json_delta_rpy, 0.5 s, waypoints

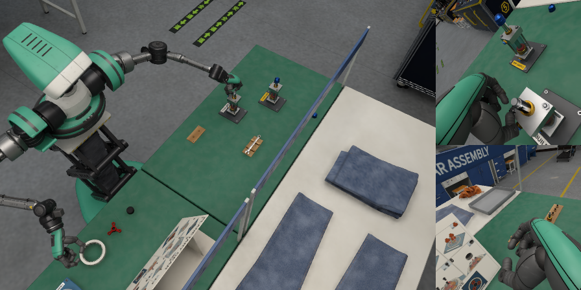R 532 -442 272, 69 27 -67, 35 -94 -1, 6, tips 17 32 106, 18 62 108, 7 43 74, -9 40 66, -22 39 59. L 475 638 133, 0 0 -100, -38 -92 0, 7, tips 18 -32 106, 18 -63 108, 6 -43 74, -10 -41 66, -22 -39 59. Base. Camera 1123 -467 1574, -30 45 -84, 82 57 2

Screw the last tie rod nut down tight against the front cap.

{"right": {"position": {"x": -0.1, "y": 0.1, "z": 0.1}, "thumb": {"thumb_x": 0.1, "thumb_y": -0.1, "thumb_z": 0.0}, "index": {"index_x": -0.3, "index_y": 0.3, "index_z": 0.2}, "middle": {"middle_x": 0.0, "middle_y": 0.1, "middle_z": 0.2}, "ring": {"ring_x": -0.1, "ring_y": 0.1, "ring_z": -0.3}, "little": {"little_x": 0.2, "little_y": 0.0, "little_z": -0.6}}, "left": {"position": {"x": 0.0, "y": 0.2, "z": -5.5}, "rotation": {"roll": 0.0, "pitch": 0.0, "yaw": 3.2}, "thumb": {"thumb_x": 0.0, "thumb_y": -0.1, "thumb_z": 0.0}, "index": {"index_x": -0.1, "index_y": 0.4, "index_z": -0.2}, "middle": {"middle_x": -0.1, "middle_y": -0.3, "middle_z": 0.4}, "ring": {"ring_x": 0.0, "ring_y": 0.2, "ring_z": 0.0}, "little": {"little_x": 0.7, "little_y": -0.2, "little_z": -0.4}}}
